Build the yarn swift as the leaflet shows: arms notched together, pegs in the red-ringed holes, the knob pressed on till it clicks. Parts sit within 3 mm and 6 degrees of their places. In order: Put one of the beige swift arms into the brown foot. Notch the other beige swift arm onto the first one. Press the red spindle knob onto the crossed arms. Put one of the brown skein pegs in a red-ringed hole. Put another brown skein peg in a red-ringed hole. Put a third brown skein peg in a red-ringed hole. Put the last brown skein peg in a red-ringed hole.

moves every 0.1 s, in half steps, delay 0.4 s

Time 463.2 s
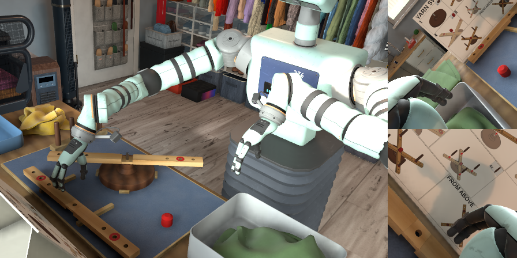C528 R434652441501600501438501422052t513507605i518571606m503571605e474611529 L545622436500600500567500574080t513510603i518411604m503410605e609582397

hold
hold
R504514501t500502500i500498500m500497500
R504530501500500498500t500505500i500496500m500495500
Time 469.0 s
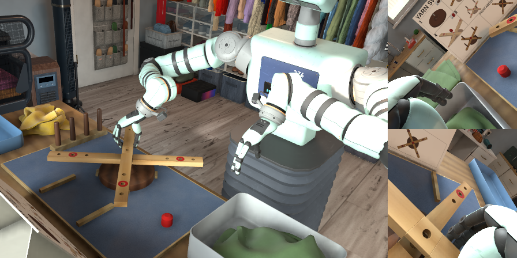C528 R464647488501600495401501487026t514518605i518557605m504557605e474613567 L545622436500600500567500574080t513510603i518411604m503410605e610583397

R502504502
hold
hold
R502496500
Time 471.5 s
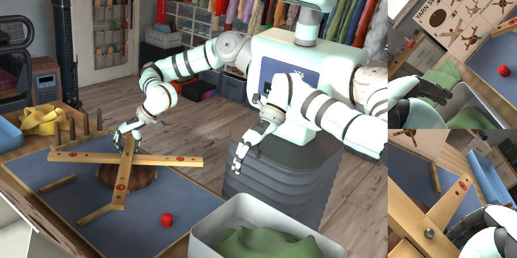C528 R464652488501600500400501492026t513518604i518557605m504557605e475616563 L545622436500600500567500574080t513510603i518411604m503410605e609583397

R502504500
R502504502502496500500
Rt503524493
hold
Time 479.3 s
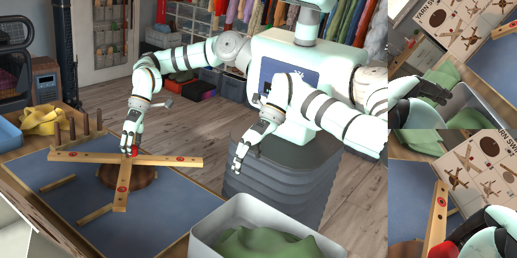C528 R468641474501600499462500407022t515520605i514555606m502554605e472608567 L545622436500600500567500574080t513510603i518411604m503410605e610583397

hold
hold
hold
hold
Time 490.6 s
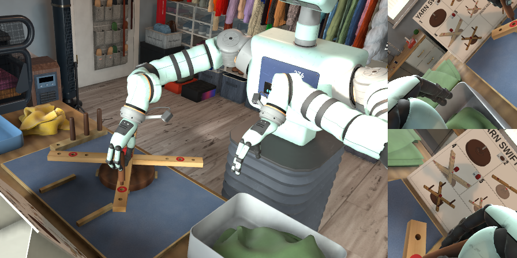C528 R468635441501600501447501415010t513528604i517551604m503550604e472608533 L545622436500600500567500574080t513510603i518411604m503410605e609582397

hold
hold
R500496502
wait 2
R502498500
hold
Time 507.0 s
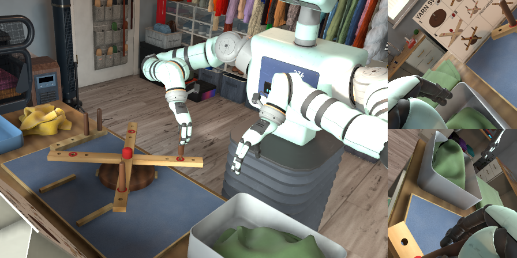C528 R505637483500600500531500405009t513528604i519550605m504550605e475611571 L545622436500600500567500574080t513510603i518411604m503410605e610583397

hold
R504502503500500502500
R504508503497500504500
R504510503
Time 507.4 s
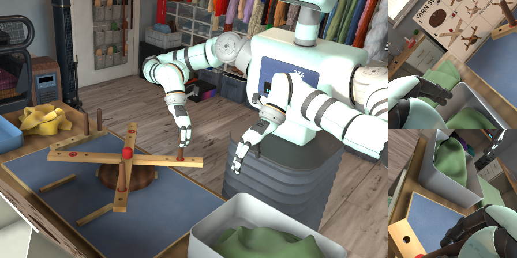C528 R505639483500600500531500405009t513528604i519550605m504550605e475613571 L545622436500600500567500574080t513510603i518411604m503410605e610583397

R502510502
R502506500
hold
hold
R502496500t499501500i499501501m499500500
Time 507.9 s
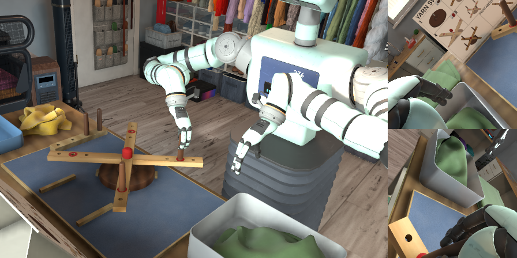C528 R505640483498600499531500405009t513528604i519550605m504550605e476614572 L545622436500600500567500574080t513510603i518411604m503410605e610583397

R502494500t499500500i499500500m499500500
Rt500499500i500500499m500501500
Rt500499500i501501500
Rt500499500i501502500m501502500
Rt500498500i501503500m501502500
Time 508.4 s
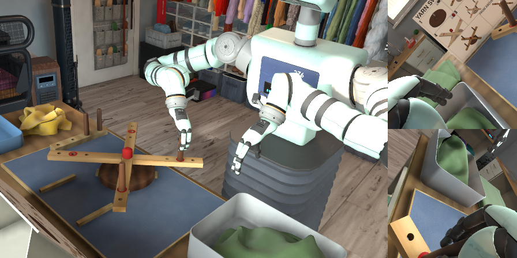C528 R505642483498600499531500405009t513528604i519550605m504550605e477615573 L545622436500600500567500574080t513510603i518411604m503410605e610583397

Rt500494500i500506500m500507500
Rt500489500i499512501m500511500
Ri499510501
R502484500
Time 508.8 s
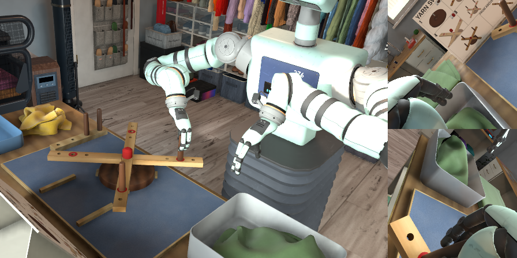C528 R505641483498600499531500405013t513526605i519552605m504552606e477615572 L545622436500600500567500574080t513510603i518411604m503410605e610583397

R502464500i499502500
R499440504i499501500e481464491
R495418505e477446491
R473416516500502500500e482436514
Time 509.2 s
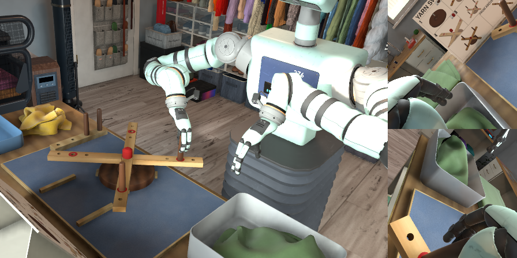C528 R505641483498600499531500405031t513518605i519562606m504562606e477615572 L545622436500600500567500574080t513510603i518411604m503410605e610583397

R445432535e499442546
R425458548500506498500e515456567
R411482554500514498500e526470570
R407500557502516500500e531490565
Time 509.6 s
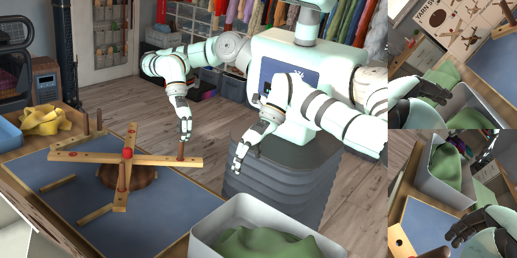C528 R504629483498600499531500405036t513515605i518564606m504564606e473606571 L545622436500600500567500574080t513510603i518411604m503410605e610583397

R409510558502514500500e531504551
R409518556502514500500e529512540
R409522556502512500500e524516530
R409522556502512502500e519518521
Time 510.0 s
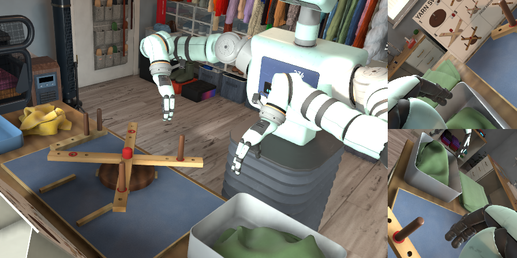C528 R488620492499600499525499403036t513515605i518564606m504564606e475596584 L545622436500600500567500574080t513510603i518411604m503410605e610583397

R409524556502512502500e514520512
R409524556502512500500
R411524558502514500500
R411526558504516503500
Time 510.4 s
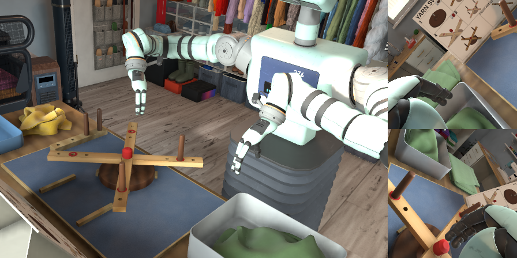C528 R468623504500600499516499401036t513515605i518564606m504564606e481598594 L545622436500600500567500574080t513510603i518411604m503410605e610583397

R411528556504516503500
R413528554502514502500
R418528551502510502500
R435530543502506502500
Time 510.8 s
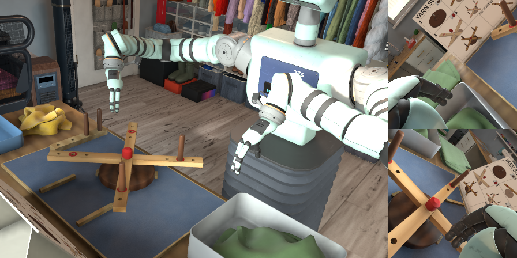C528 R448628515501600499507499400036t513515605i518564606m504564606e484602596 L545622436500600500567500574080t513510603i518411604m503410605e610583397

R457530530
R477520517
R493508507
hold
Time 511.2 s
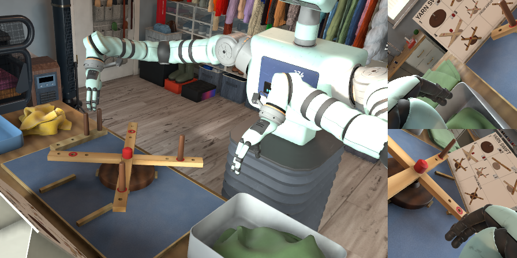C528 R428634526500600499498499400036t513515605i518564606m504564606e482604593 L545622436500600500567500574080t513510603i518411604m503410605e610583397

R504498503502500500500
hold
Rt500501500i500499500m499498500
R504512501t500503500i500497500m499497500
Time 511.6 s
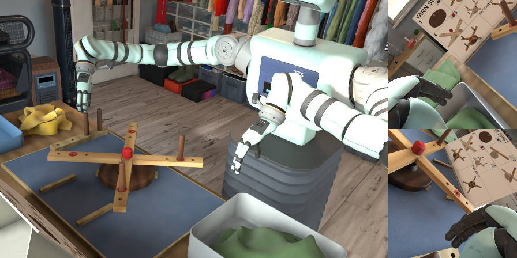C528 R421639530500600499496499400036t513515605i518564606m504564606e481605590 L545622436500600500567500574080t513510603i518411604m503410605e610583397

R504536499t501513498i500492499m500495499
R504550499t500503500i500497500e506536487
R502554500t500507499i500495499m500496499e508538485
R502542500t501518495i499487497m500492498e506528487
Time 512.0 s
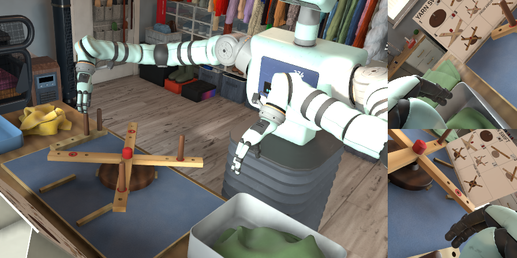C528 R421639530500600500496500400036t513515605i518564606m504564606e481605590 L545622436500600500567500574080t513510603i518411604m503410605e610583397

R504524501t500505499i500496499m500498500
R504510501t499495501i500503501m500501501
Rt499488503i501508502m500504501
Ri500505501
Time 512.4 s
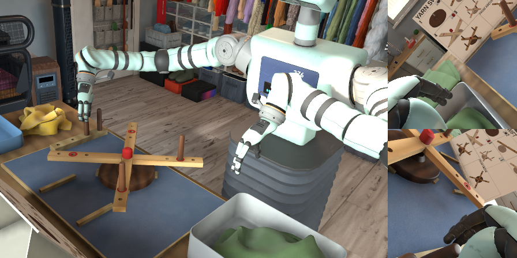C528 R421649530500600500496500400024t513522604i518559605m504559605e483612589 L545622436500600500567500574080t513510603i518411604m503410605e610583397

Rt500496500m500501500
Rt500499500
hold
hold
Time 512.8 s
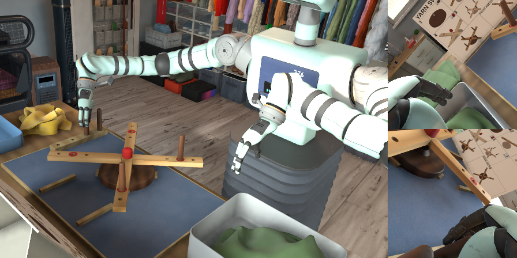C528 R422654530500600500496500400021t513524604i518557605m504557605e483614588 L545622436500600500567500574080t513510603i518411604m503410605e610583397

R504494501t500501500
hold
hold
Rt500502500m500499500
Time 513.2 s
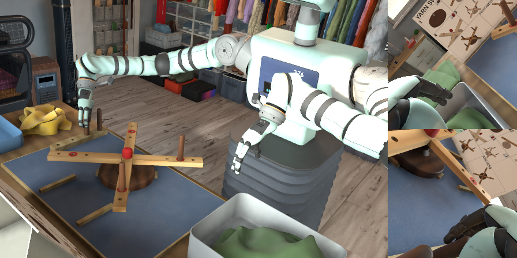C528 R422653530500600500496500400026t513520605i517558605m504559605e483614588 L545622436500600500567500574080t513510603i518411604m503410605e610583397

Rt501508500i500493500m500492500
Rm500492500
hold
hold
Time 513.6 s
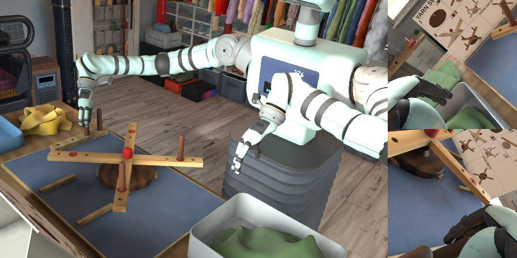C528 R422653530500600500496500400025t513520605i517558605m504558605e484614588 L545622436500600500567500574080t513510603i518411604m503410605e610583397

Rt500503500i500498500m500498500
Rt500504499i501497500m500497499
Rt500506498m500496499
Rt499507498i500496500m500495499
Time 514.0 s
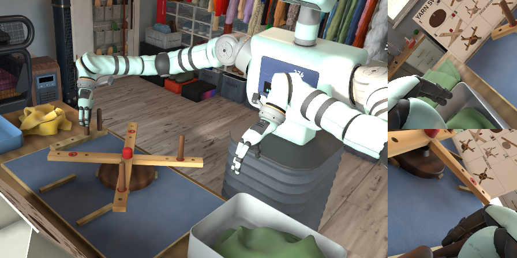C528 R422653530500600500496500400013t514527605i517552605m504552605e484614588 L545622436500600500567500574080t513510603i518411604m503410605e610583397

Rt499507498i500496499
Rt499507498i499496498m500494498
hold
hold
